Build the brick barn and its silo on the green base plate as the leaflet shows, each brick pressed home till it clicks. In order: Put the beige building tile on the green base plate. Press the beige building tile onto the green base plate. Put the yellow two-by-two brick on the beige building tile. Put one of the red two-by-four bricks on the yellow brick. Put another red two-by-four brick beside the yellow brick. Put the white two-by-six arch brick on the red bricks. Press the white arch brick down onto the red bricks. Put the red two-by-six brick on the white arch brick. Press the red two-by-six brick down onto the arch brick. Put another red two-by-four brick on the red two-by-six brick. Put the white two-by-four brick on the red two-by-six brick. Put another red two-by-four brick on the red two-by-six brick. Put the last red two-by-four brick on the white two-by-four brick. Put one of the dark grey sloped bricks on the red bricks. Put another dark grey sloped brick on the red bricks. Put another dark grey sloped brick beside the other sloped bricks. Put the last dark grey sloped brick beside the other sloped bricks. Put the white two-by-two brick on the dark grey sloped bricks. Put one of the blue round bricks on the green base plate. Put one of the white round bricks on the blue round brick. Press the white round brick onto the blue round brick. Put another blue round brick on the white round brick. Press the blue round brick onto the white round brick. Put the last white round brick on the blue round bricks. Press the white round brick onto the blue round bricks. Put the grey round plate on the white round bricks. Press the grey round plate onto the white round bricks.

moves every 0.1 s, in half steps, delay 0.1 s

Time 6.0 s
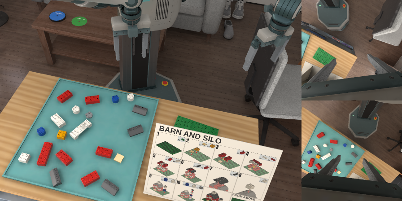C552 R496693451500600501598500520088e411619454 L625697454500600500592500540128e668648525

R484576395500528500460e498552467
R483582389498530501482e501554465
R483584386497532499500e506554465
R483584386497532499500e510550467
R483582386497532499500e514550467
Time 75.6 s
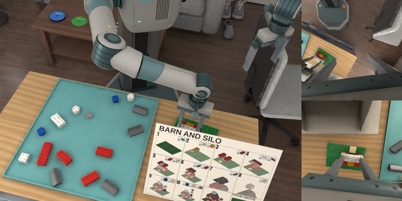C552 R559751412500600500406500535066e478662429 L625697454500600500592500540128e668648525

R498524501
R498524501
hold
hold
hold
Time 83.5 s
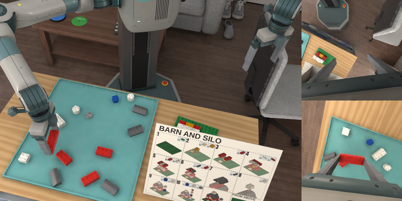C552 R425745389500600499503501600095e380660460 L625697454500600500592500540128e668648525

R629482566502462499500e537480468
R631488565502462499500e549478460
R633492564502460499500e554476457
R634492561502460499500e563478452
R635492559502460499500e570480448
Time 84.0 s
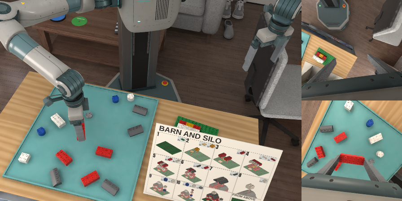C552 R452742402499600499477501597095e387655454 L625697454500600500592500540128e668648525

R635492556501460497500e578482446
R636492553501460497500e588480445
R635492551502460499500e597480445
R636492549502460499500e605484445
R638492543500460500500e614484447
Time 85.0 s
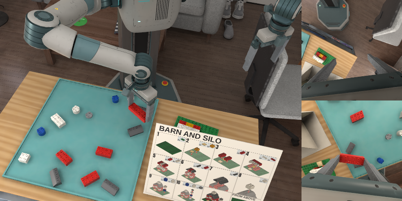C552 R509739421499600500427500569095e428647434 L625697454500600500592500540128e668648525

R644494513499462498500
R643496506499462498500
R642500498499466498500
R639506488499470498500
R629520482499478498500
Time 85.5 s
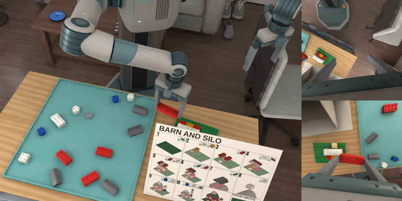C552 R539738424500600501411499546095e457649429 L625697454500600500592500540128e668648525

R613534477497484499500
R581548481
R547552486
R519544492
R504530498
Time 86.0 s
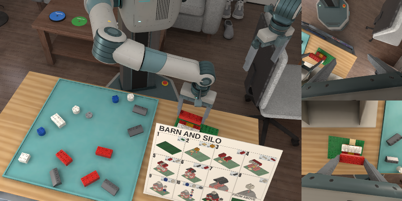C552 R561746420499600500407499536095e479657430 L625697454500600500592500540128e668648525

R498516501
hold
hold
hold
hold
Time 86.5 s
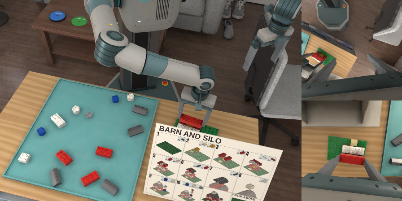C552 R562750420500600500407500536095e480660430 L625697454500600500592500540128e668648525

hold
hold
R496498500
R493498499e500500500
Re500500500
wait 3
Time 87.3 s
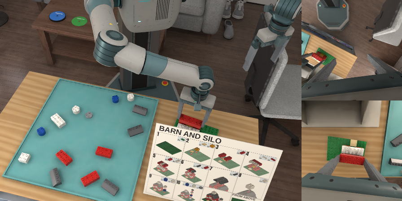C552 R561750419500600500407500536095e480659430 L625697454500600500592500540128e668648525

R500502504
R500506504502498499500
R500518504
R499526503
R498530501
R498526501
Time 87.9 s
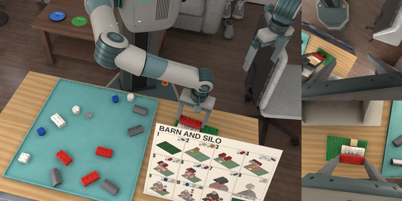C552 R562753420500600501406500535095e480661429 L625697454500600500592500540128e668648525

R498520501
R496514502
hold
hold
hold
hold
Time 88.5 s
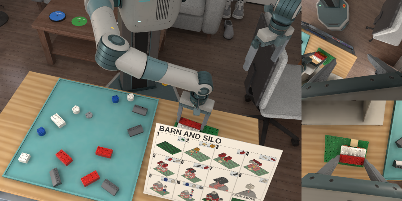C552 R562756420500600500406500535095e480664429 L625697454500600500592500540128e668648525

hold
R496498502
R496496502
R496496502499502498500
R496496502
R496500502
R496502502
hold
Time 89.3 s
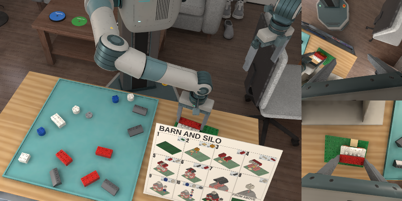C552 R562756420501600500407501536095e480664429 L625697454500600500592500540128e668648525

hold
R498502501500500500510
hold
hold
hold
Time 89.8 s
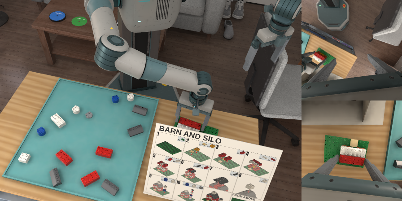C552 R562757420500600500407500536105e480664429 L625697454500600500592500540128e668648525

R496486502
R496466502
R498458501
R497468499
R498484501501500502500
hold
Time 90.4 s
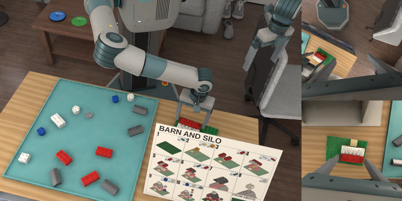C552 R561752420501600500407501536105e479661429 L625697454500600500592500540128e668648525

R498498501
hold
R496498502500500500460
R496498502499500498460
R498498501499500498460
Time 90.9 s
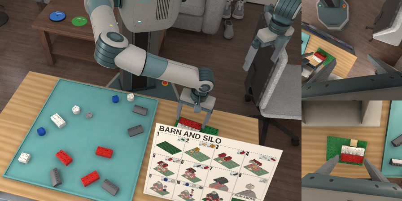C552 R561752420500600500407499536088e480661430 L625697454500600500592500540128e668648525

R498498501500500500469
hold
R498498501500500500500
R498502501
R496508502
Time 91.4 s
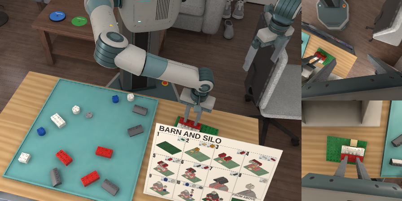C552 R561752420500600500407500536033e480661430 L625697454500600500592500540128e668648525

R496514502
R496520502
R498522501
R498530501
R498538501
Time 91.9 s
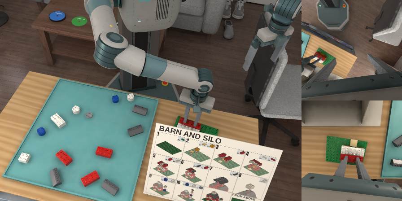C552 R561753420500600500407500536033e480662429 L625696455500600500592500540128e668648525

R498546501
R498546501
hold
hold
hold
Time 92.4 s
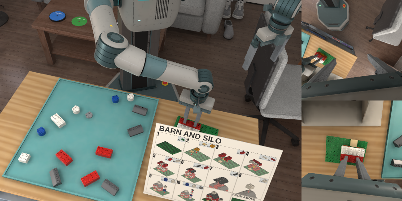C552 R561754420500600500407500536034e480663429 L625696455500600500592500540128e668648525

R496532502
R496516502
R489484504
R477450508500500500540e478460501
R444430519500498500540
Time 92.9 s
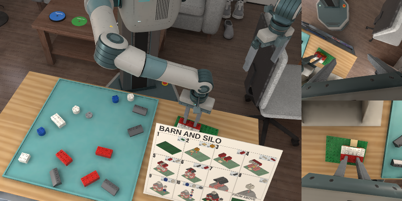C552 R561753420500600500407500536033e480663429 L626697454500600500591500540128e668648525

R410422531500498500540
R380444534500496500512
R365466528500496500500
R360484519500496500500
R358494511501496502500
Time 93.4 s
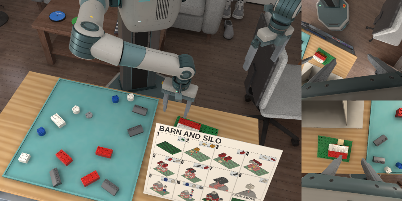C552 R541741424500600499406501534078e461652429 L625696455500600500592500540128e668648525

R359498500501494502500e369496515
R356500487501494502500e370500521
R359500472503494501500e373504526
R363502461503494501500
R368502447
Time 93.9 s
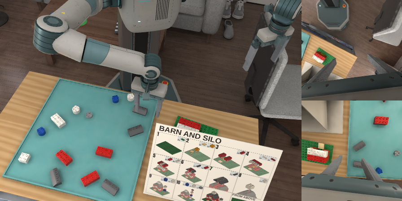C552 R512741422501600500405501530078e433650432 L625697454500600500592500540128e668648525

R375502434501496502500
R383502423498496501500
R391504414498494501500
R398510405498494501500
R406516399e471524509
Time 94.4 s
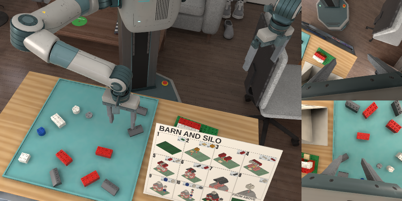C552 R489742408501600500404501527078e411654438 L625697454500600500592500540128e668648525

R419528401498496501500e488522502
R432542409
R453552435498498501500
R472552461
R488544482
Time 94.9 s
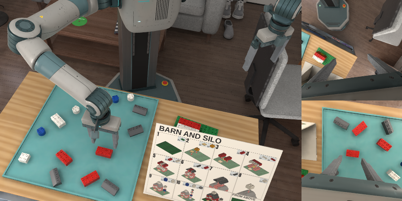C552 R473750388500600501403500524078e407660439 L625697454500600500592500540128e668648525

R496530493
R500518500
hold
hold
hold
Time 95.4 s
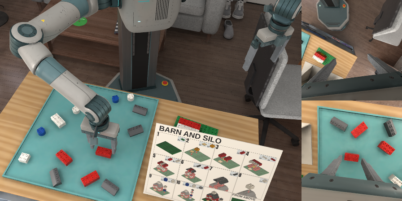C552 R472755386500600500403500524078e408663438 L625697454500600500592500540128e668648525

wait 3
R501498502
hold
hold
R501510502
R501524502
R501532502
R499534503
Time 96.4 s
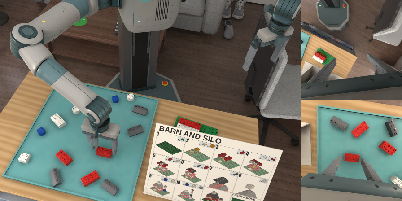C552 R472757386500600500403500524078e409664438 L625697454500600500592500540128e668648525

R499526503
R499518503
hold
hold
R498500501
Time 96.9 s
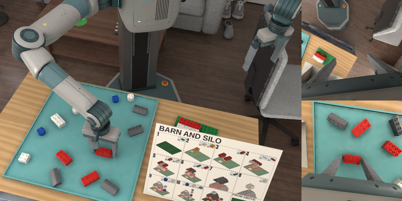C552 R472762386500600500403500524078e409667437 L625697454500600500592500540128e668648525

R498500501500500500460
R498498501500500500460
R499498503500500500460
R501498502500500500490
R501498502500500500490
R500498500500500500490
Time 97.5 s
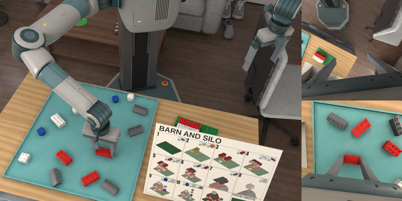C552 R472762386500600500403500524063e409667437 L625697454500600500592500540128e668648525

hold
hold
R499498503
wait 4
R499486503
R500470504
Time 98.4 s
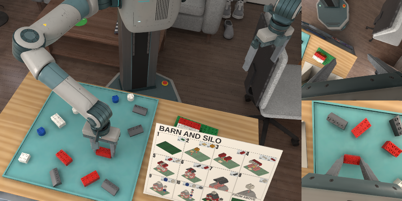C552 R472762386500600500403500524063e409667437 L625697454500600500592500540128e668648525

R509446516500496500500
R519430535500488500500
R540426565500476500500
R561432590500464500500e506456503
R576448606501452502500
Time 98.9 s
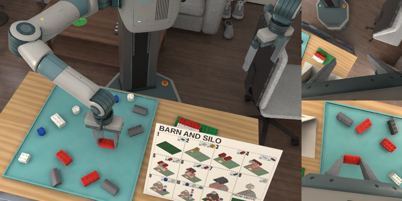C552 R477751393500600499401500516063e408662439 L625697454500600500592500540128e668648525

R589462613503444501500
R601474609503440501500
R610480602502440499500
R620482590502440499500e591482466
R629484578502440499500e608484464
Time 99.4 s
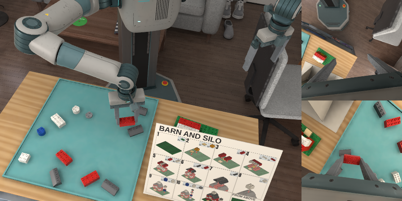C552 R496744414500600499403499476063e415656436 L625697454500600500592500540128e668648525

R637484562502440499500e624486464
R644484547502440499500
R646484525501440497500
R648486508499440498500
R646486491499440498500
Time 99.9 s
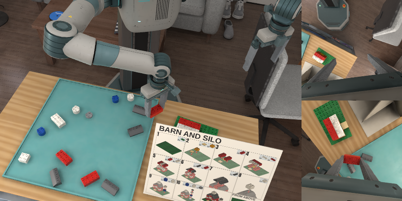C552 R525741425499600500422500437063e440653430 L625697454500600500592500540128e668648525

R645488478499440498500
R642492464499442498500
R637502455499448498500
R624516451499458498500
R604530452498470496500
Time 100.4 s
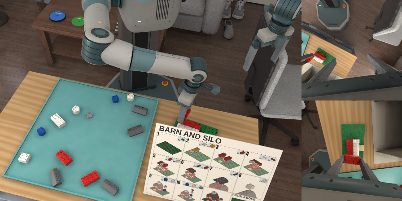C552 R556740419499600501455501411063e469657428 L625697454500600500592500540128e668648525

R569542464
R536548478496492497500
R512542489e523524504
R500530496
R499514498
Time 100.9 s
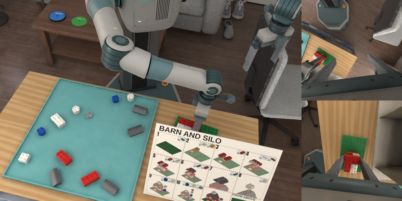C552 R568749413500600500464500407063e485665430 L625697454500600500592500540128e668648525

hold
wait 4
R496498502
R494498501
hold
hold
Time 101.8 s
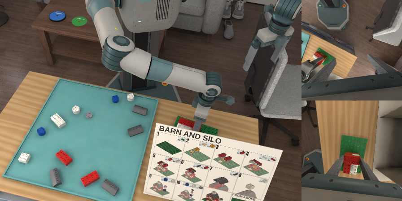C552 R568750413500600500464500407063e485665430 L625697454500600500592500540128e668648525

hold
hold
R498502501
R498506501
R498512501
R498512501
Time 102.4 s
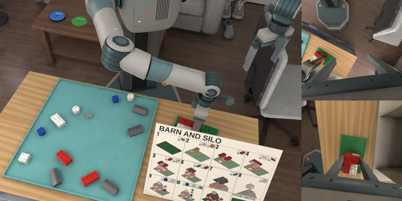C552 R567751413500600500464500407063e485666430 L625697454500600500592500540128e668648525

R498510501
hold
hold
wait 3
R496504502499500498500
hold
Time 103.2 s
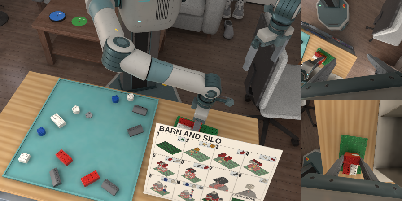C552 R567752413500600500464500407063e485667430 L625697454500600500592500540128e668648525

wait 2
R496500502
R496496502
hold
R496498502
R496500502
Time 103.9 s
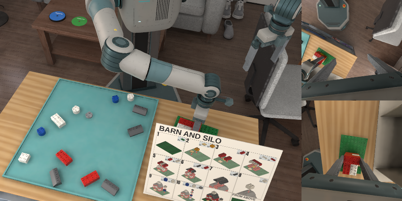C552 R567752413501600500464500407063e485666430 L625697454500600500592500540128e668648525

R497502504
R497504504
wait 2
R496510502
R496516502
R496522502
R496528502
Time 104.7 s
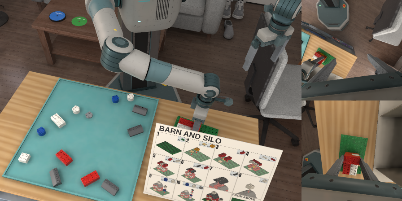C552 R567752413501600499464500407063e484667430 L625697455500600500592500540128e668648525

hold
hold
R497510504
R497500504
R497496504
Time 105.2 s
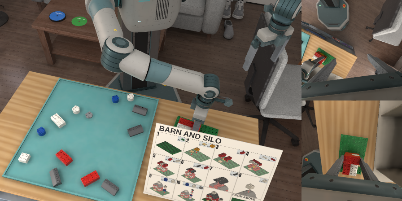C552 R567753413501600499464500407063e485667430 L625697455500600500592500540128e668648525

R497494504
hold
hold
R498494501
hold
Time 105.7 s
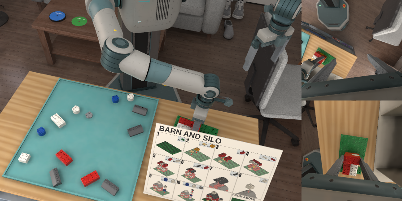C552 R567753413501600500464500407063e484667430 L625697454500600500592500540128e668648525

hold
hold
R496498502
R496500502
hold
R498500501500500500510
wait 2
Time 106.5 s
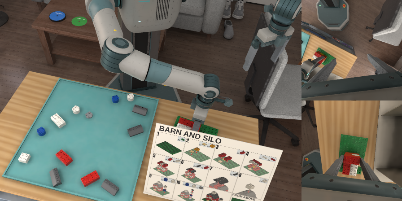C552 R567753413501600500464500407073e484667430 L625697454500600500592500540128e668648525

hold
R497486504
R495470503
R485444506
R469426510500498500505
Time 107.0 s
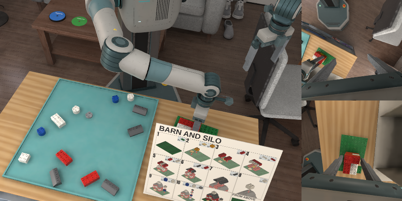C552 R567750413501600500464500407073e484666430 L625697454500600500592500540128e668648525

R436426521500492500500
R405438531500486500500
R381460537500480500500
R369476540501474502500
R364490538503470501500
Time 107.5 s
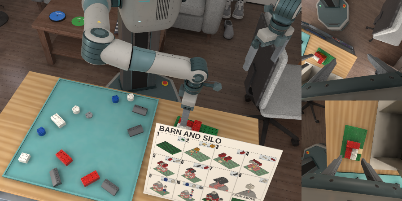C552 R551738418501600499472499404078e469657428 L625697454500600500592500540128e668648525

R363498536503466501500e372492504
R361502533501464502500
R360504531501464502500
R361504528501464502500
R359506525501464502500
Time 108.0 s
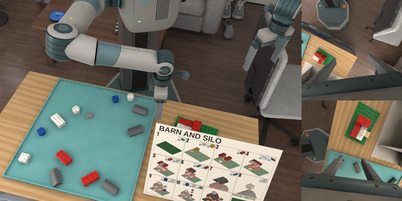C552 R523737424501600499496499400078e441655429 L625697454500600500592500540128e668648525

R359506522501464502500
R358506520502466504500e371514543
R360504515501466502500e371514552
R361504512501466502500e375514559
R360504510501464502500e377518567
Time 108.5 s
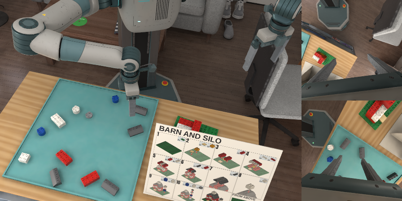C552 R494739427501600499522499402078e413657437 L625697454500600500592500540128e668648525

R361506508501464502500e381520574
R360506506501466502500
R360504502501466502500
R360504499501466502500
R361504496501464502500
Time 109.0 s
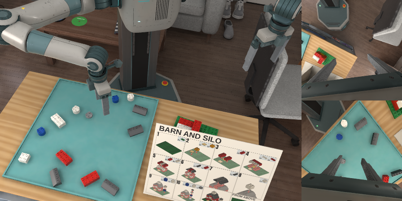C552 R465740428501600500546499411078e386662453 L625697454500600500592500540128e668648525

R362506493501466502500e419526590
R363508491499466503500e426522590
R364514488499470503500
R367522486499474503500
R378534485498482501500
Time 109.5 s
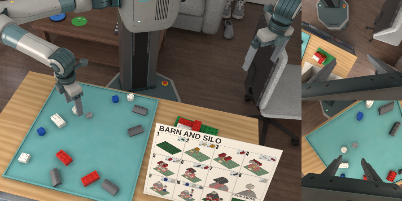C552 R436742425501600500565500424078e368668473 L625697454500600500592500540128e668648525

R394544485498488501500
R424552489
R456552494499496503500
R481542499
R496528500
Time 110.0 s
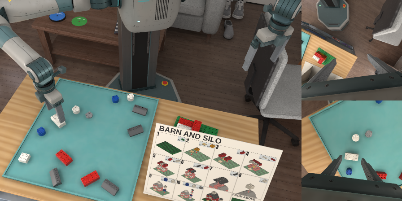C552 R419752422500600500571500430078e361673485 L625697454500600500592500540128e668648525

R499514503
hold
hold
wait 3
R503498501
R504498500
